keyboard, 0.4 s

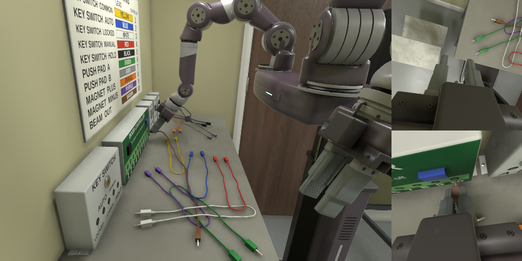R -166 356 923, -58 81 -1, -1 1 100, 11. L 182 194 260, -38 93 -2, -9 -2 100, 29. Base. Camera 419, 1 36 93, 100 -4 0

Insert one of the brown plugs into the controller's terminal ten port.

R> a6 x11
